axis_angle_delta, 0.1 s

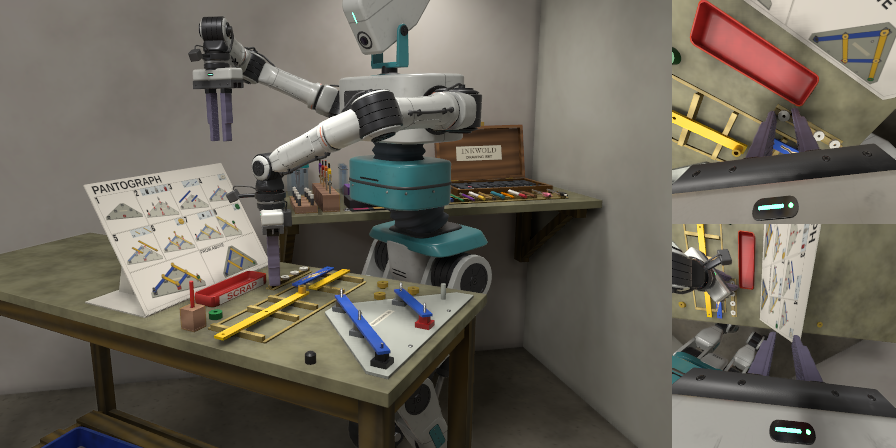R 470 -180 338, 0 0 -100, 42 -91 0, 31. L 457 67 24, 0 0 -100, -40 -92 0, 30. Base. Camera 1026 1241 435, -52 -83 -22, -84 54 -2

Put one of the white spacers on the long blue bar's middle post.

left position: 0.0 0.0 0.0; rotation: -0.59 -0.81 0.00 0.5; gripper: 0.0
base: 0.0 0.0 0.0
